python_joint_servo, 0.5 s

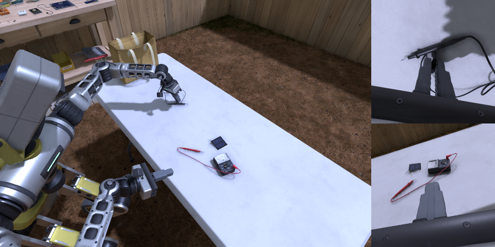R joints 94 29 -102 124 10 -57 -87, 482 49 128, 79 56 -27, 58 -82 0, 0. L joints 121 87 -123 86 -98 70 -128, 436 582 27, 32 16 -93, -77 62 -15, 8. Torso joints 206. Camera 596 -348 804, -9 69 -72, 99 11 -2
right.servo_j([1.647, 0.511, -1.779, 2.156, 0.167, -1.001, -1.527])
right.gripper.move(0.000)
left.servo_j([2.116, 1.520, -2.139, 1.494, -1.705, 1.221, -2.230])
left.gripper.move(0.008)
torso.move(0.206)

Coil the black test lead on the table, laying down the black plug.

left.servo_j([2.128, 1.644, -2.101, 1.716, -1.879, 1.295, -2.289])
left.gripper.move(0.000)
